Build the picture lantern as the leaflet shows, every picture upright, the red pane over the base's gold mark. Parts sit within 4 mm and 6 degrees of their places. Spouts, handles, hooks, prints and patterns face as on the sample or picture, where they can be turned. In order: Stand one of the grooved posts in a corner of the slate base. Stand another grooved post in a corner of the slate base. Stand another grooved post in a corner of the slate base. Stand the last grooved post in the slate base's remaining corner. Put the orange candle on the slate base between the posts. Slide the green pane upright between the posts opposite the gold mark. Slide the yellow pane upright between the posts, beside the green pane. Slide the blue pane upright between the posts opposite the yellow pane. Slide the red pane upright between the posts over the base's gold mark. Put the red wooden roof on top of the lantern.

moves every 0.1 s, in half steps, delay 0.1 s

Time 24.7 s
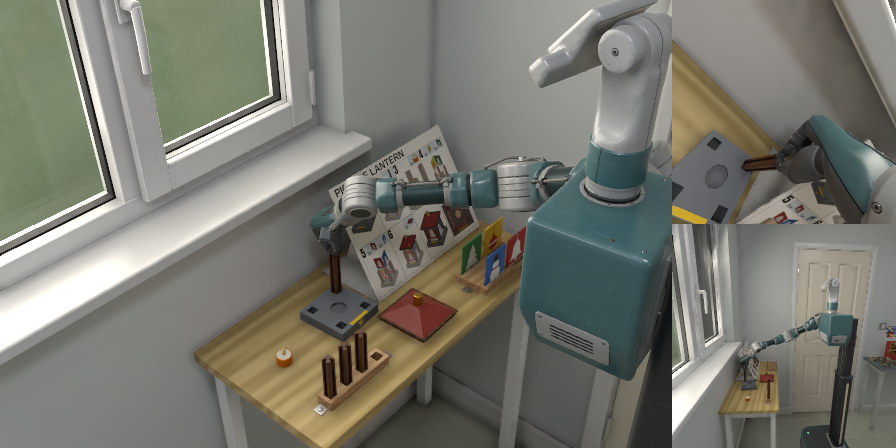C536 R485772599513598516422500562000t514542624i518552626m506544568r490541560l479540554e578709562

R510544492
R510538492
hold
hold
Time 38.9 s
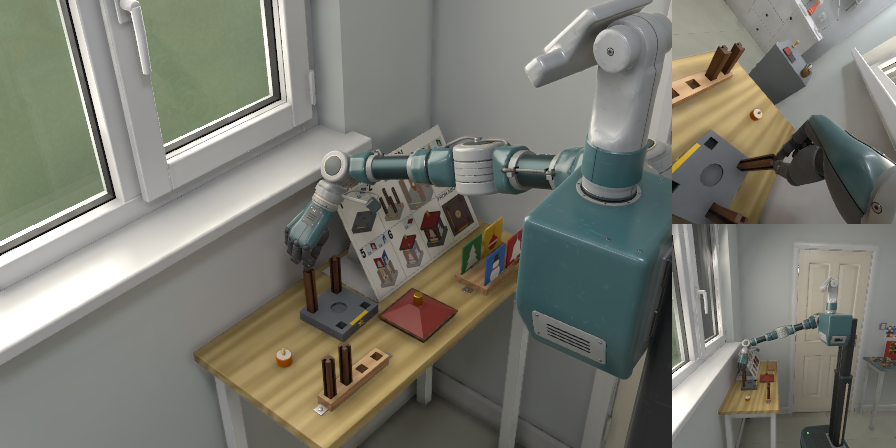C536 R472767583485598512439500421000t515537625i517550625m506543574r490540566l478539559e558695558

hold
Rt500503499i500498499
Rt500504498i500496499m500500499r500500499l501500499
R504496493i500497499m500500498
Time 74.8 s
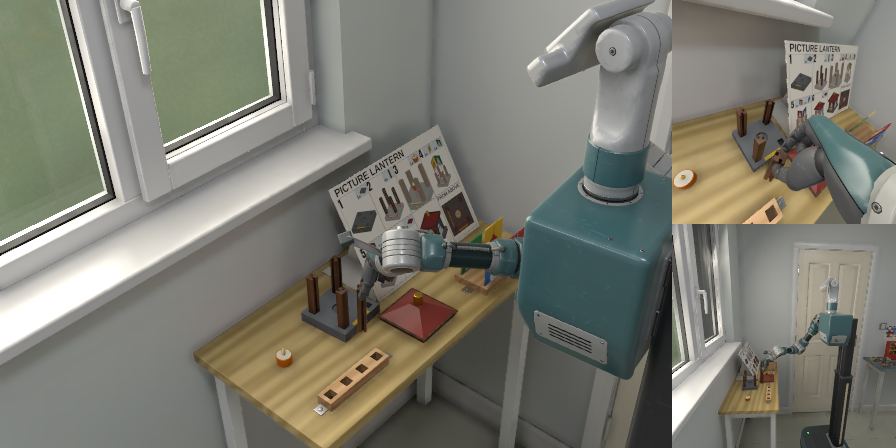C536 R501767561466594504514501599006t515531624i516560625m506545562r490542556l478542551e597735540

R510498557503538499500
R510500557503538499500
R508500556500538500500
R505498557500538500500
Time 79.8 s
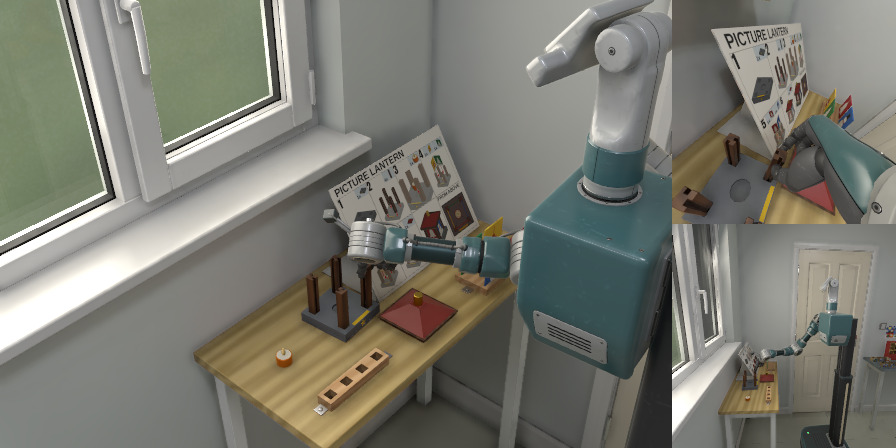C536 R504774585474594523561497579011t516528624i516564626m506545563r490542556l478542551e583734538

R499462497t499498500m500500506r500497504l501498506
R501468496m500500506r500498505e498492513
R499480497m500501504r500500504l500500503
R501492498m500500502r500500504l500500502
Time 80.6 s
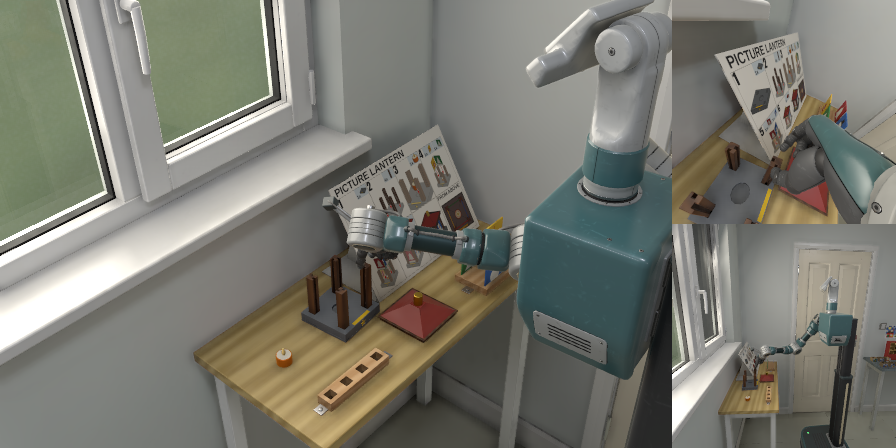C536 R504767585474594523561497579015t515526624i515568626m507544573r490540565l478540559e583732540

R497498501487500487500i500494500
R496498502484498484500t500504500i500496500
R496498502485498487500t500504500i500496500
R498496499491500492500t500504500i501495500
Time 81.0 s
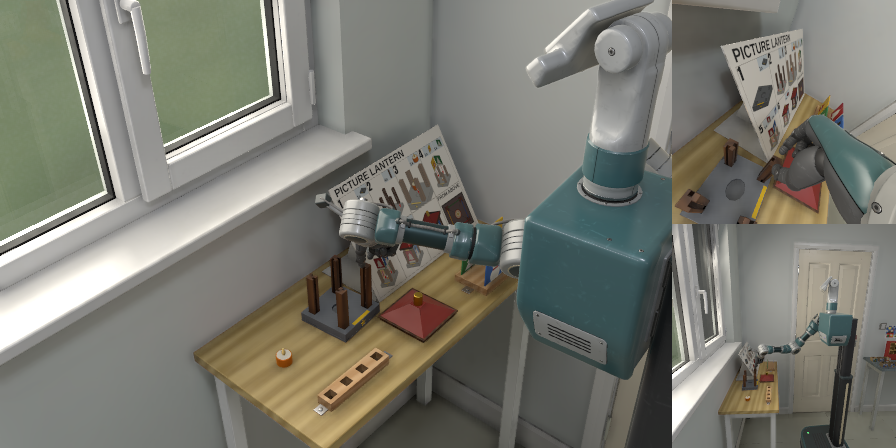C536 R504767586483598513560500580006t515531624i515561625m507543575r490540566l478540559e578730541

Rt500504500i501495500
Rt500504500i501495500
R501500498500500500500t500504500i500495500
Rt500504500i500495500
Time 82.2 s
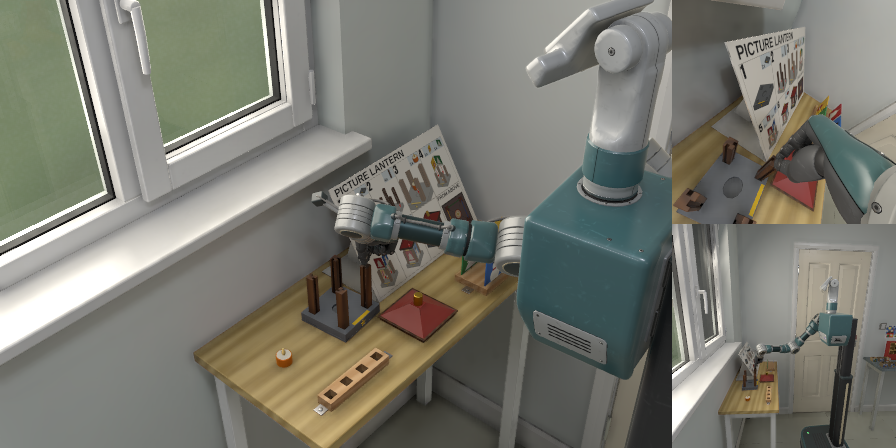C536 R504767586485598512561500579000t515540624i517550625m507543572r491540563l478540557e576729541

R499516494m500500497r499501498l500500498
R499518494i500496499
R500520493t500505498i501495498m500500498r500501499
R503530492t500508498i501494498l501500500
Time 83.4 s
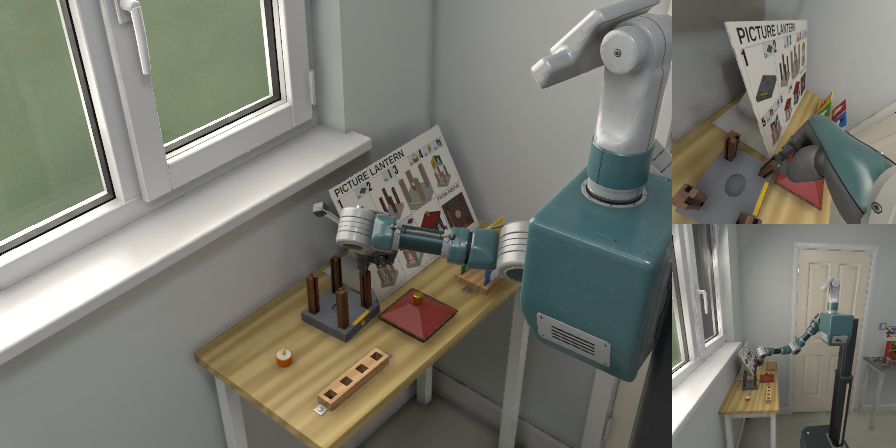C536 R503772585484598513561499579000t515537626i518548625m507543572r490541564l479540558e576730539

R501526496r500500501
R501514498i499502501
R503498499t500507498i500499500
R504486501t501514496i501492497m500500498r500500499l500500499
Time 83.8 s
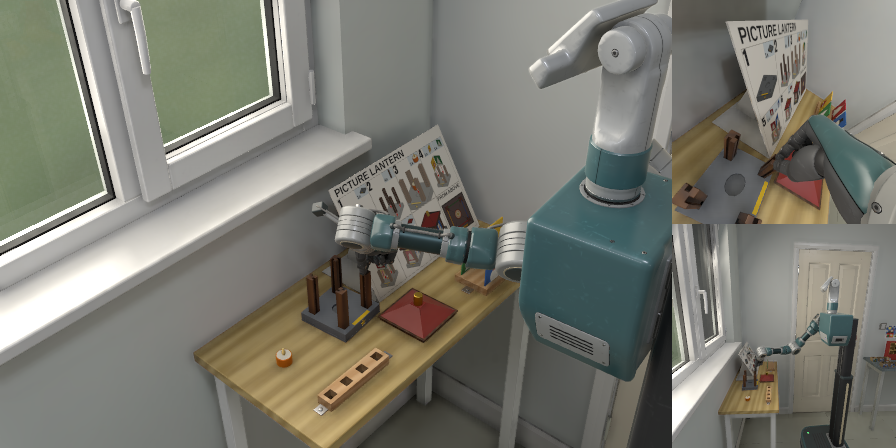C536 R503772585485598512561500579000t515538625i517549625m507543574r490540565l479540559e576730539

R503478499t502521492i503483493m500500497r500500497l500500497e504492512
R502476497t501509497i501494498m500500497
R502484497t501502499i500501500m500500497r500500497
Rm499500500r499500500l501500501
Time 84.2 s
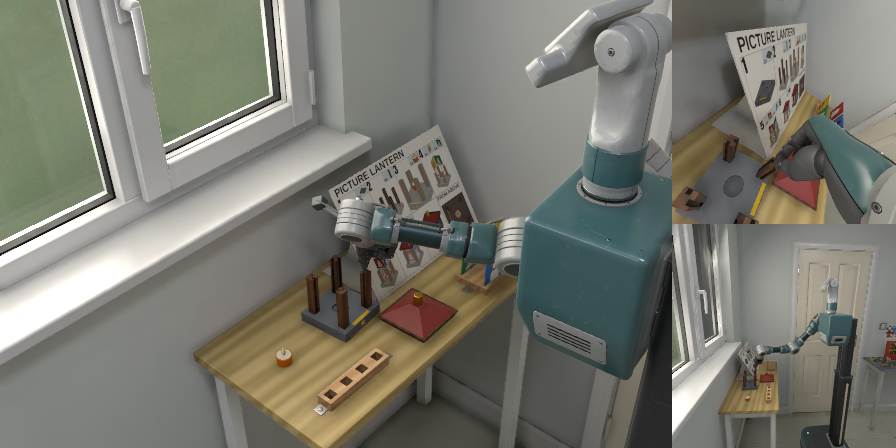C536 R504769586485598511561500579000t514540625i517550625m507543571r490540563l478540556e577729541

R499498497t501504499i500499500m500500502r500500502
Rt501504499i500501500m500500503r500500503l500500502
Rt501507498i500497499l500500502
Rt502513496i502489496m500500497r500500497l500500498
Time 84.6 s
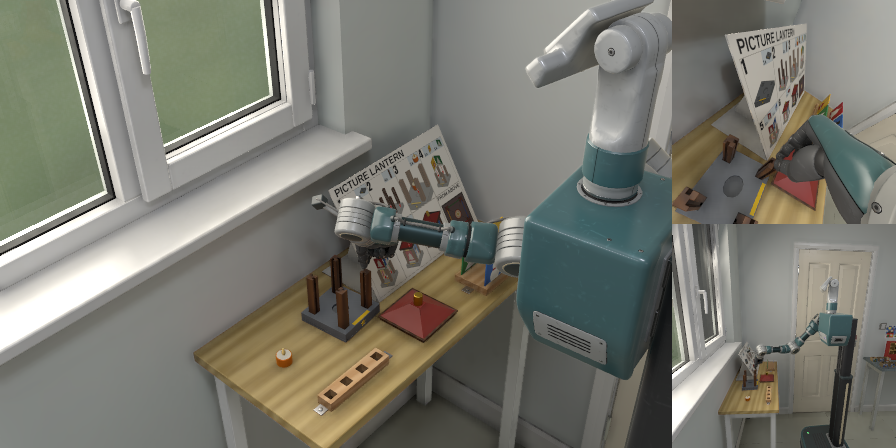C536 R504769586485598511561500579000t514540625i517552626m506543573r490540564l479540558e577729541

Rt501507498i501494498r500500497
hold
R499502497t501505498i500495498m500500497r500501498l500501498
R501512496i501495498m500501498
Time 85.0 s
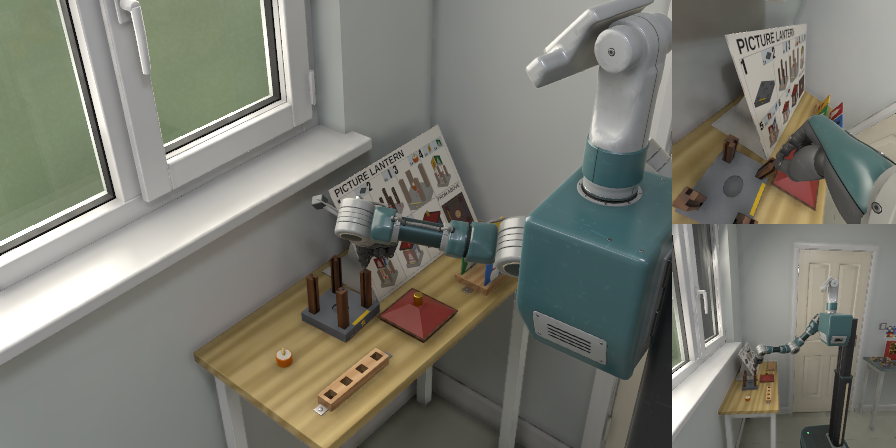C536 R504769586485598511561500579000t514541625i517551626m506543569r490540562l479540555e576729541

R499522494
R499524494i501496499
R499518494
R502514494t501507498i501493498m500500501l501499501
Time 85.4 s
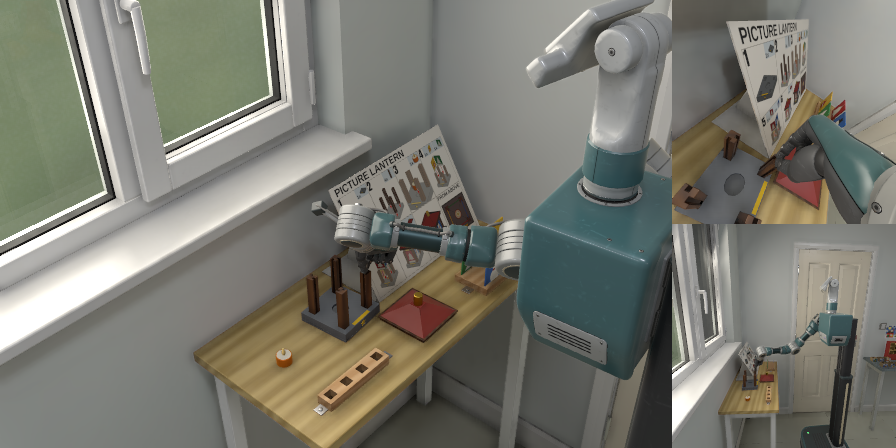C536 R503772585485598512561500579000t514541624i517552626m506544568r490541560l478541555e576730540

R502518497t502513495i502486494m500499500l501500500
R504518498t503517493i503482492m500500498r499501498l500500498
R504518501m500500497r499500497
R506518502m500500497r500501497
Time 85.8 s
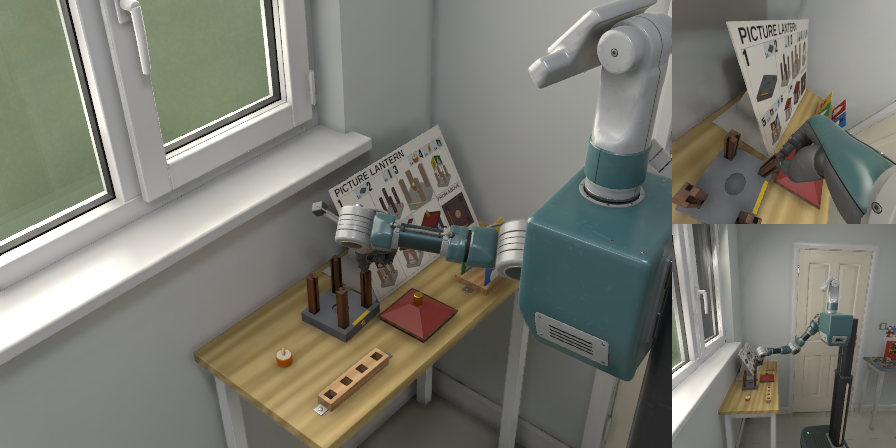C536 R503772585484598512561500579000t514542624i517551625m506544566r490542559l478541553e576730540

Rt503518494i503482493m500500497r500501498l500501498
R506516499m500501498r500501498
Rm500501498
R506510499t502504499i500495498m500501500
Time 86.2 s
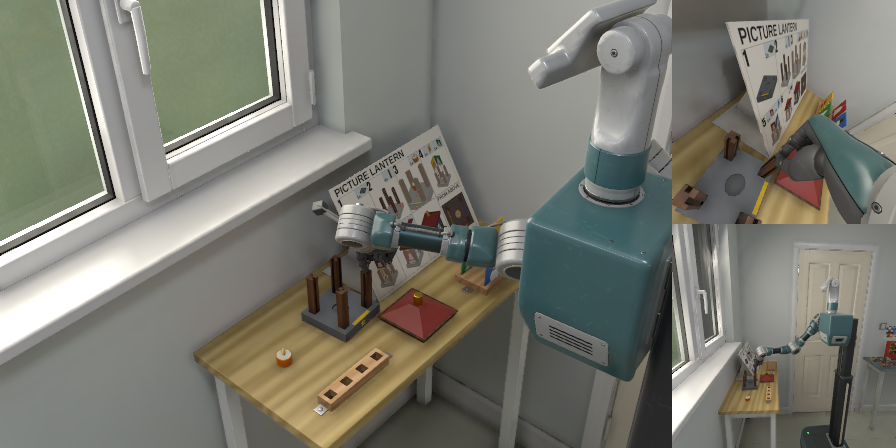C536 R503772586484598512561500579000t513543624i518550625m506545563r490543557l478541551e576730540

R506504499t502500500i499499500m500499504r500499504l501499503
R504496498i498500500m500499507r500498506l501498505
R501488496m500499508r500498507l501498506
R501482496t502516494i502485494m500500504r500500503l500499503
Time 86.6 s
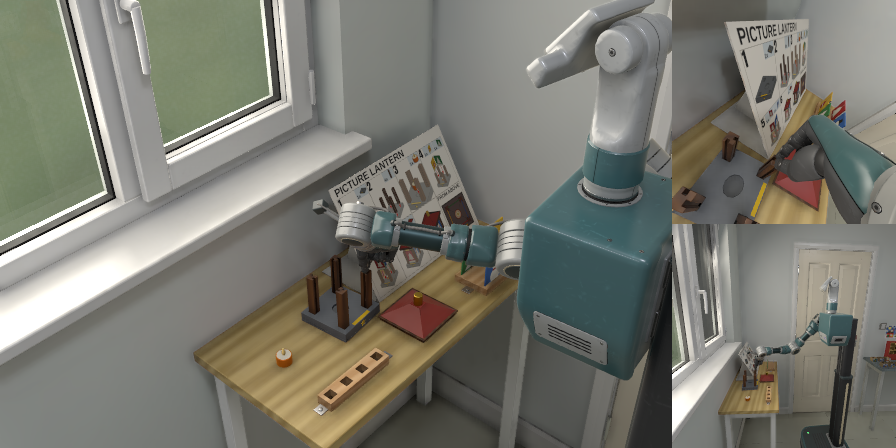C536 R504772586485598511561500579000t514540625i517552626m506544568r490541561l479540555e577730540

R501478496t503519493i504481492m500500498r500501498l500501498
Rt502511496i502489496m500500497r500500497l501501498
R499494497t502504499i501496499m500500497r500500497l501501498
Rm500500497r500501498l500501498
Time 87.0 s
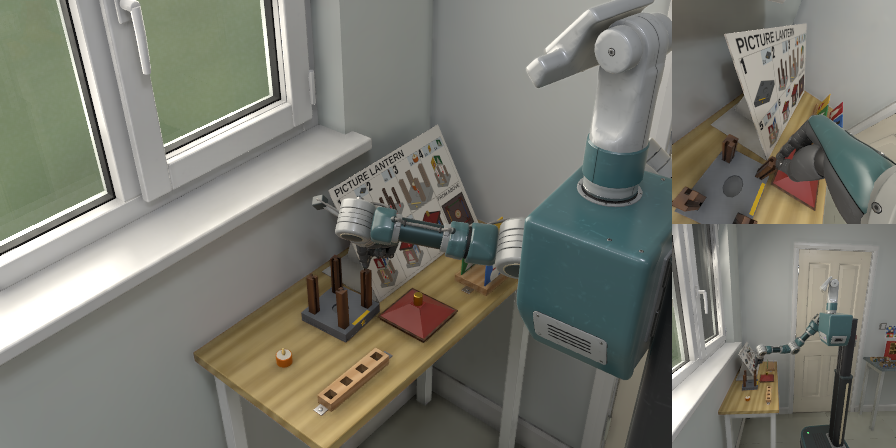C536 R504769586485598511561500579000t513541624i517551626m506544568r490541560l479540555e577730541

Ri501496499m500500499r500501499l500500499
Rt502504498
Ri501497499m500500502r500500501l500499501
hold
hold
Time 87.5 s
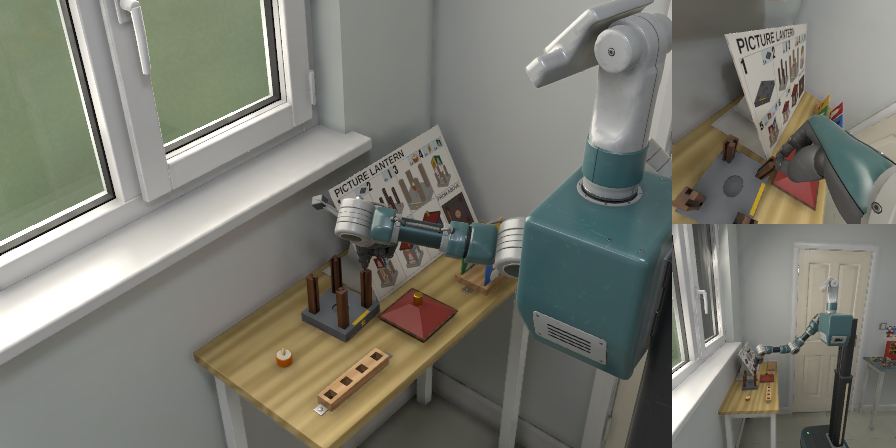C536 R504769586485598511561500579000t514541624i517551626m506544567r490542559l479540554e576730541

R492492497499488497500t501504499i500499499
R483486496496474495500t501503499m500500501r500499501l501500501
R478488497496466492500i500500499m500500502r500499502l501500502
R475494498496464492500t501503499i500501500m500500502r500499503
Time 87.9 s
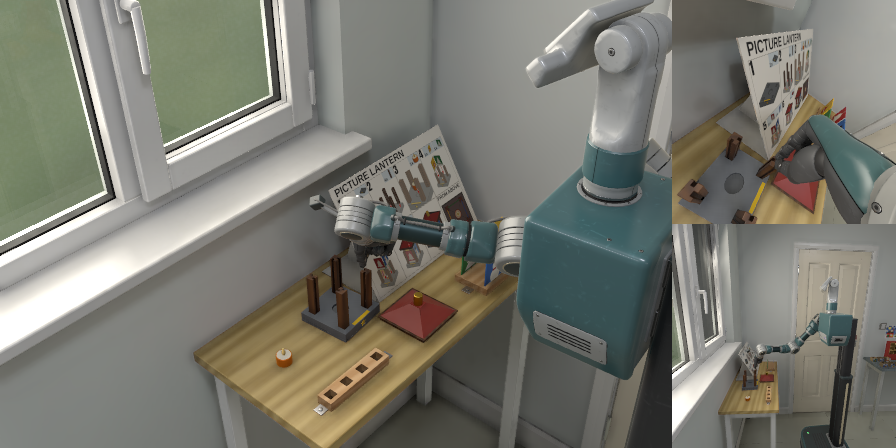C536 R501767585486599508551500586000t514539624i518549625m506544569r490541561l479540555e577728543

R473496497496462492500m500500502l500500502
R473496497496462492500e499484519
R475498495498462492500m500500501e498484518
R473498497498462492500e497484515
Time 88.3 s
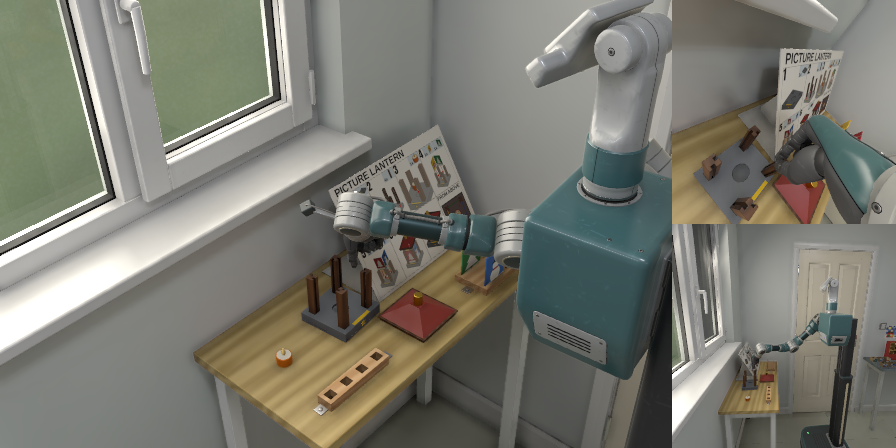C536 R496767585491600502526501597000t513539624i518549625m506544571r490541563l479540557e576726546

R473498494498462492500
R475498495500464490500
R475498495501464491500
R475498495501462491500
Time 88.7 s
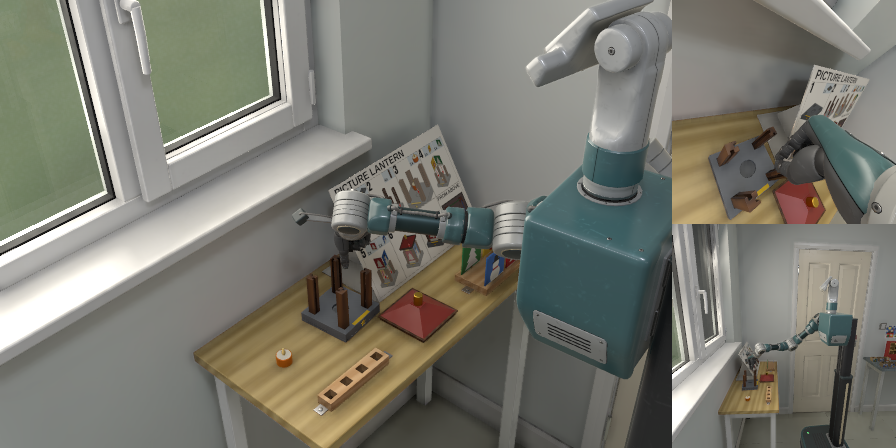C536 R491767584497600499502501600000t513539624i518549625m506544571r490541563l479540557e575724547

R475498495501462491500i500502500
R475498495501462491500t501503498
R473498494503462492500
R473498494503464492500i500501500
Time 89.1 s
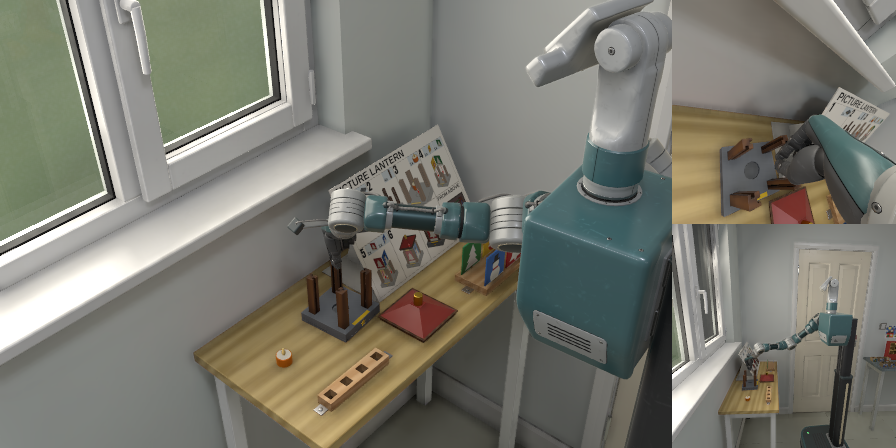C536 R486767584505600500472501596000t514539624i518549625m506544571r490541563l479540557e574721550

R473498494503464492500t501505499i501500500m500500499r500500499l500500499
R474498492503462492500t501505499m500500498r500500498
R476498493506462492500i500501500r500501498l500500498
R476500493507462493500m500500498
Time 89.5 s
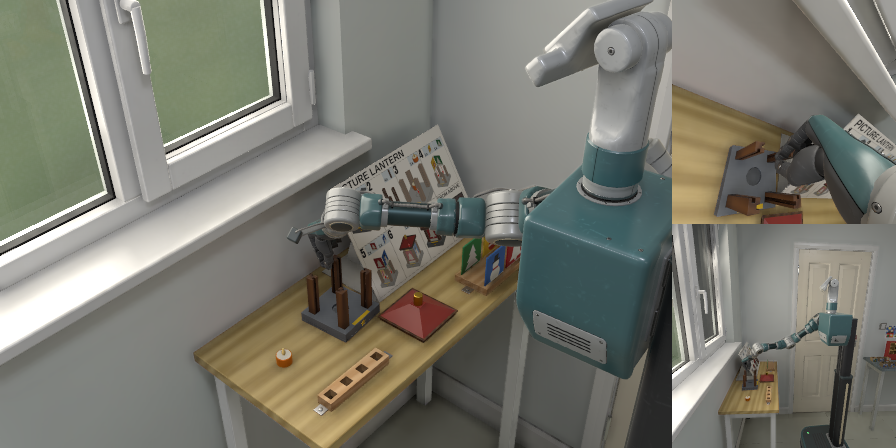C536 R481767583510599504450502586000t514539624i519549625m506544570r490541562l478540557e572719551

R474504492506462494500e492484509
R476506493506464494500
R479512495506470494500r500500499
R483520493505476496500
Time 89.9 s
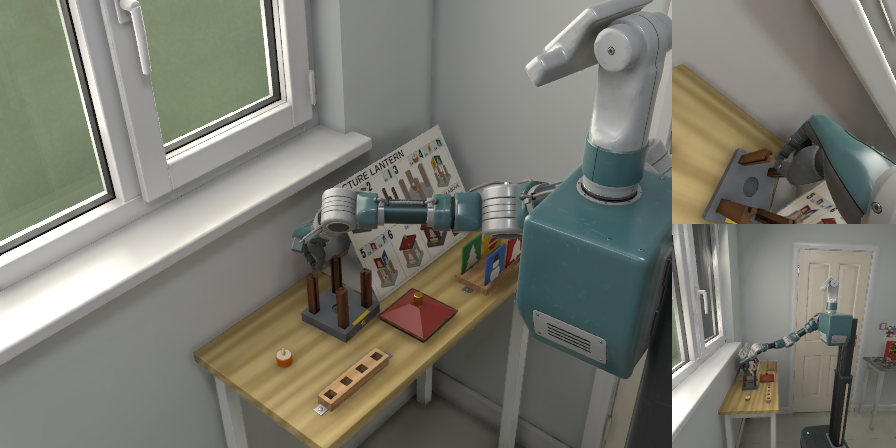C536 R475768583513598512428501570000t514539624i518549625m506544569r490541561l478540555e571716552

R492514494503486499500t501504499
hold
R501498498500500500500
R501498498
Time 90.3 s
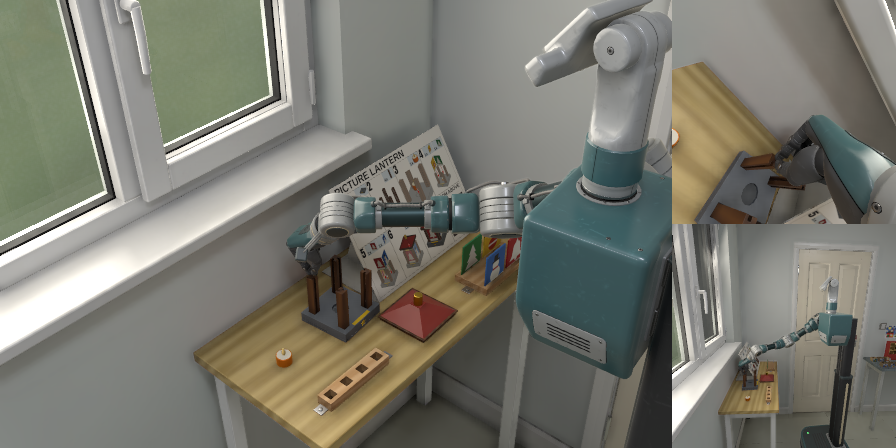C536 R473771582513598515421501561000t514539624i518549625m506544568r490541560l478540555e570716552

hold
Ri500502500
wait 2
Rt500503498
hold
R499504497
R499510497
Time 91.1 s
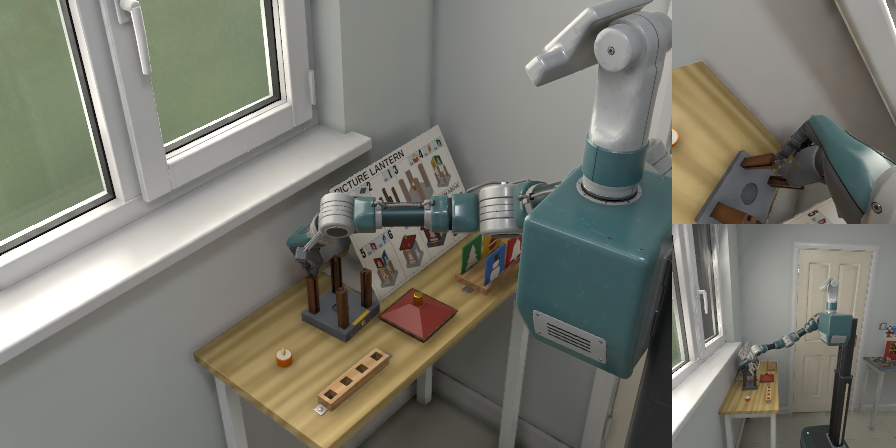C536 R473771582513598515421501561000t513538623i518549625m506544568r490541560l478540555e569716552

R501514496
R502512494
R502512494t501504499
R500516493
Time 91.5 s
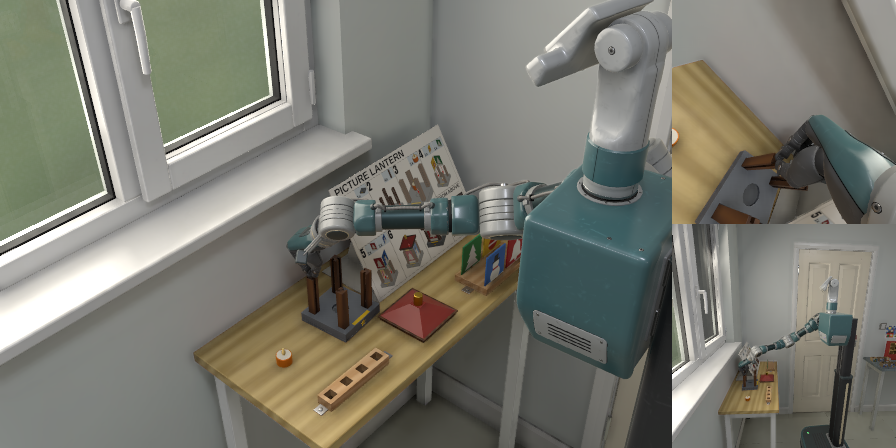C536 R473772582513598516421500561000t513538623i518548625m506544568r490541560l478540555e569716551

R499518494
R499518494t501504499
R499516494
R499516494
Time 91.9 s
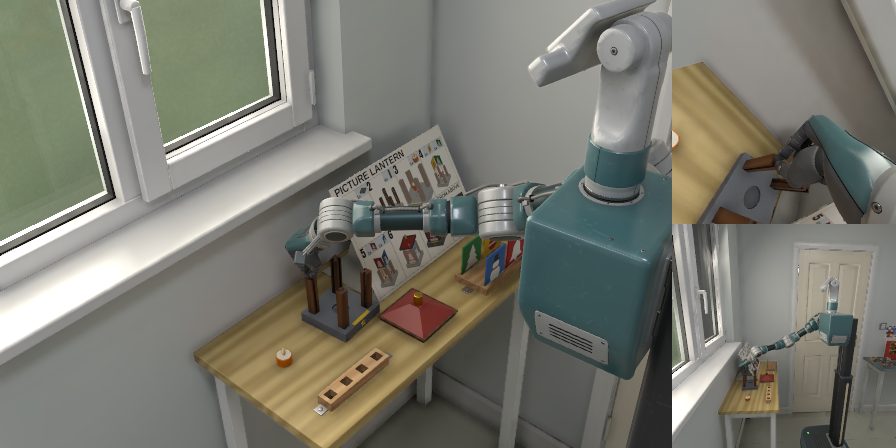C536 R472772582512598516421500561000t513537623i518547624m506544568r490541560l478540555e568716550

R501516496i501505501
Rt501504499i501505501
R503512495t501506498i500503500
R505504496t502513496i501496498
R507496497t503520493i501489494m500500498r499501498l501501498
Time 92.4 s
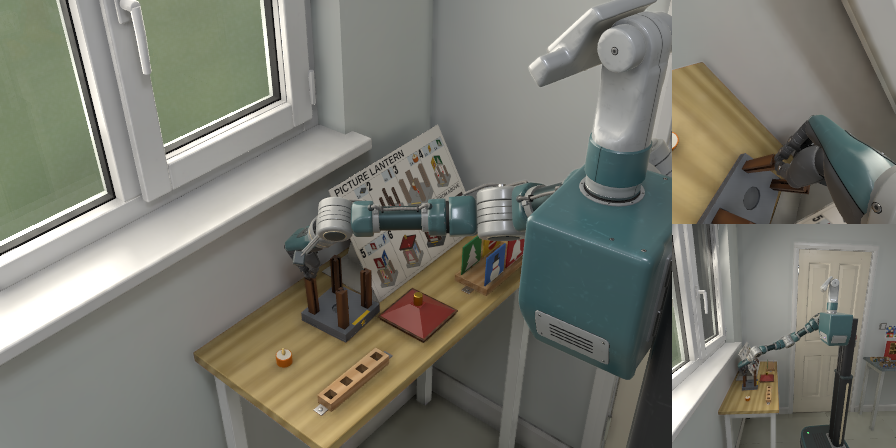C536 R472772582513598516421500561000t513537623i519546624m506544568r490541560l478540555e568716550

R508488498t503519494i502487493m500500497
R506480499t503513497i500495498r500501498
R502478497t505514497i502494497m500501498l500501499
R501484496t505514496i502490496r500500499
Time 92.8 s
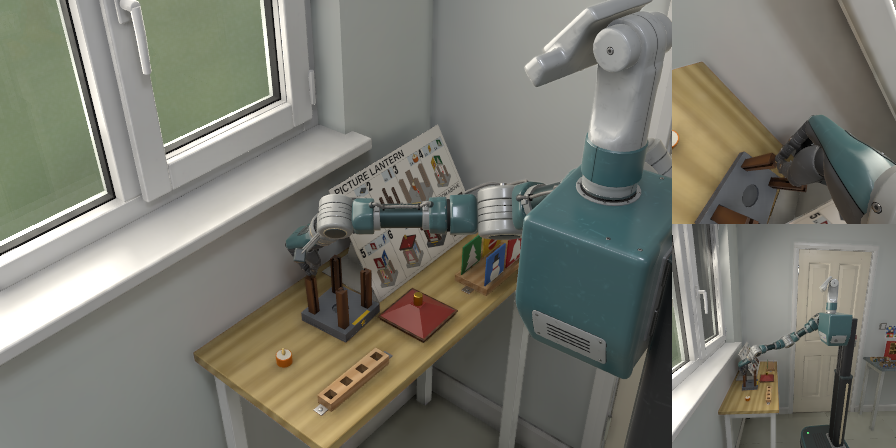C536 R472771582513598515421501561000t511541623i517548624m506544566r490542559l479541553e569716551

Rt505515495i502487494l500500499
Rt505515495i501485494m500500499r500500499l500500499
Rt505515494i500484493r500501499
Rt504511496i497489495m500500498r500501498l500501499
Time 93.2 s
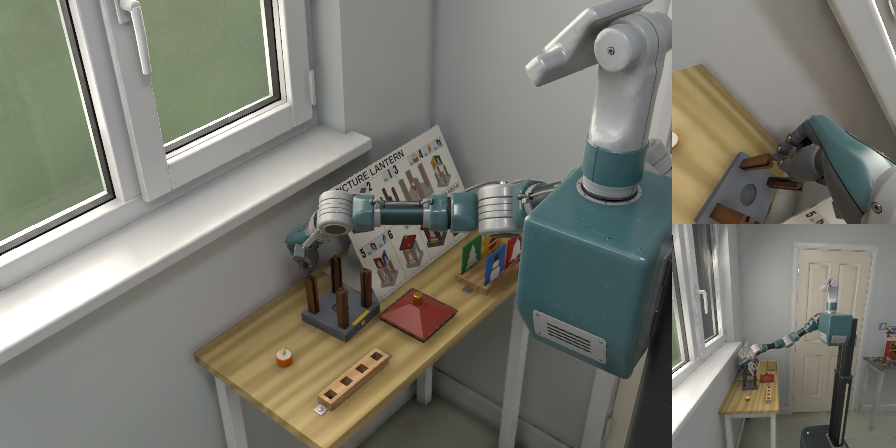C536 R472769582513598515421501561000t511547622i520546624m506545565r490542558l478541552e569715552

Rt505494502i499505501m500500501r499500500l501500500
Ri500506502m500499504r500498504l501499503
Rt505498501i499502501m500499507r500498506l501498505
Rt505500500m500499504r500499504l500499503
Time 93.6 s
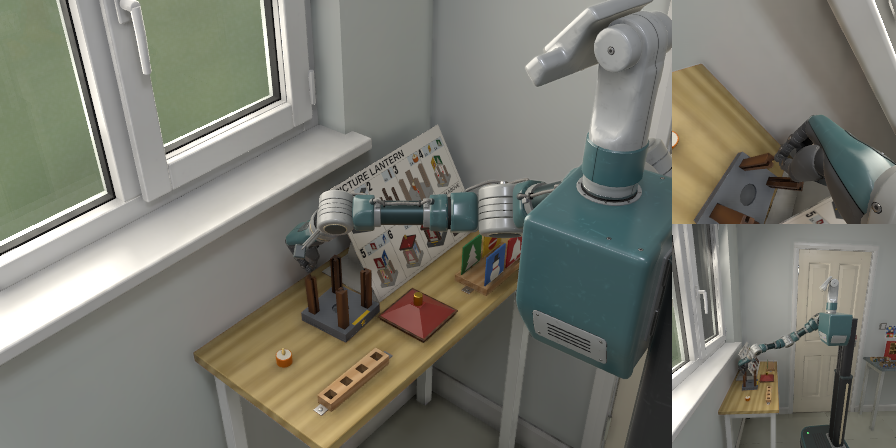C536 R472769582513598515421501561000t509545622i519548625m506544565r490542558l479541552e569715552

R499508497m500500501r500500501
R499520494500498500500t505497501i500503501m500500501r500500501
R498524492t504498501i500503501l501500501
R500518493m500500502r500500502l501499502
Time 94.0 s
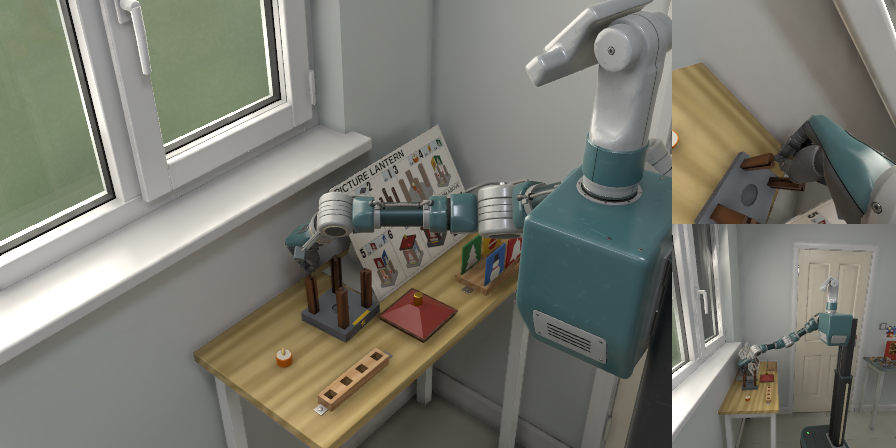C536 R472771582513598515421501561000t509544622i519547625m506544569r490541562l478540556e569716551

R502514494t504500500i501501500m500500501r500500501
R503518495m500500499r500500499l501500500
R502518497l500501499
R504518498m500500498r500500498l500501498
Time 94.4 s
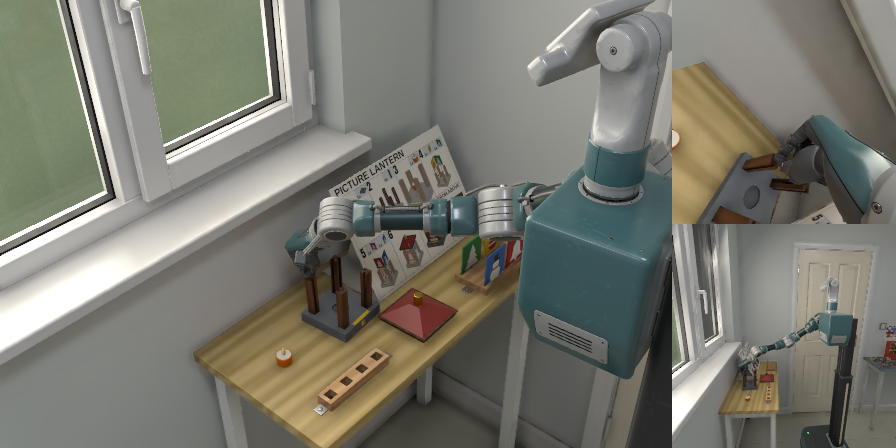C536 R472772582512598516420500560000t509544622i520546624m506544570r490541563l479539557e568716550

R504518498
R506518499
Rt503500500
Rm500500499
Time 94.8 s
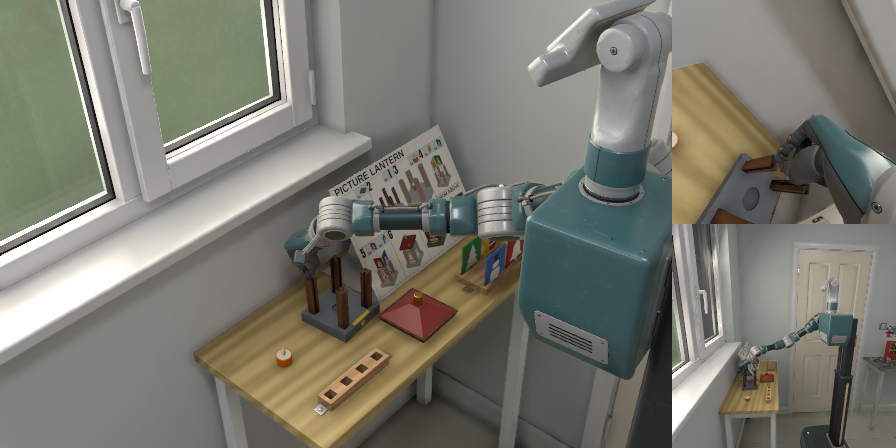C536 R471772583512598516420500560000t509543622i520545623m506543569r490541561l479540555e568716550

R505512496i501505502r500500499
R505506496
R505498496
R503488495t503500500
R503482495
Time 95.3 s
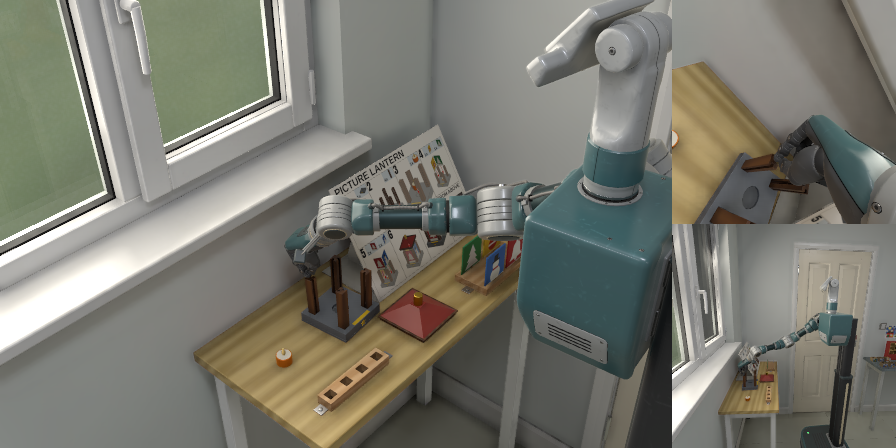C536 R472772583513598515420501560000t509544622i521547624m506543568r490541561l479540555e568716550

R501478496
R502484497
hold
hold
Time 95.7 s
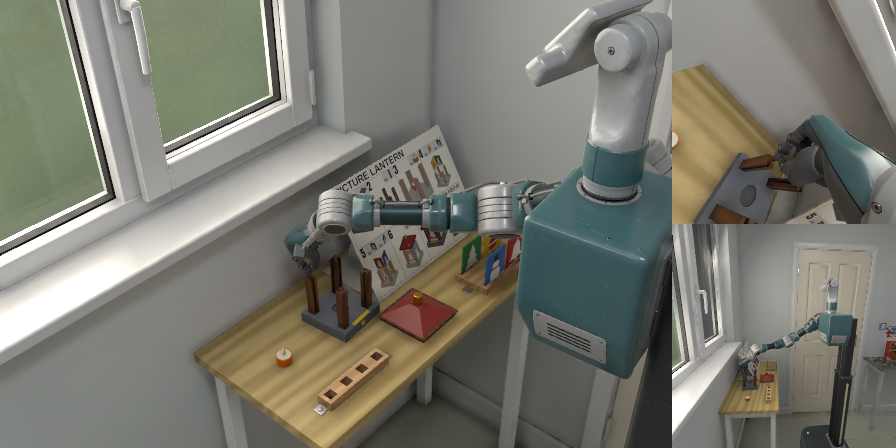C536 R472769582513598515420501560000t510544621i521549625m506543568r490541561l479540555e569715551

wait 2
R501512491502500501500
R503524488
R505526489
R503516495
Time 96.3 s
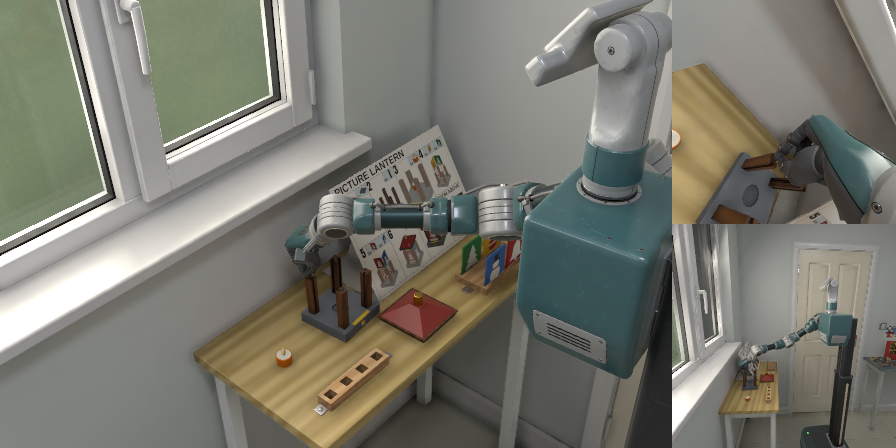C536 R472771581513598516420501561000t510544621i521549625m506543568r490541561l479540555e569717551

R502516497e497498501
R504520498
R504520501i500502501
R506518502
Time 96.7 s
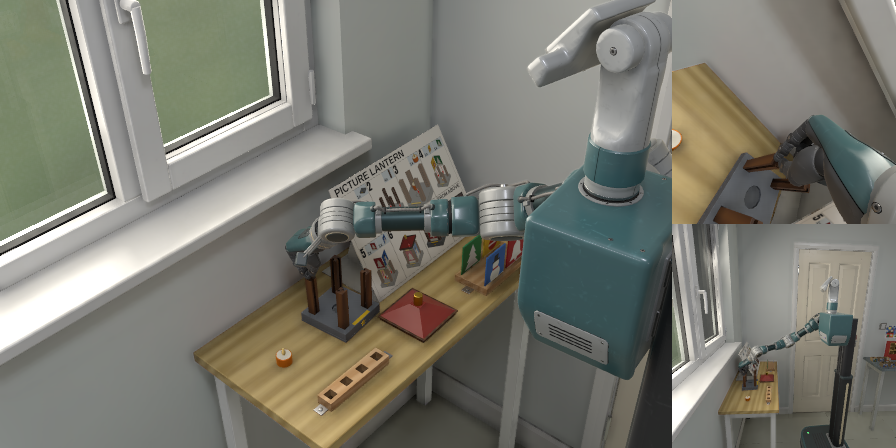C536 R472772581511598516420499560000t510543622i520546624m506543568r490541561l479540555e569716551

R508518503
R508518503
R508518503
Ri501505502
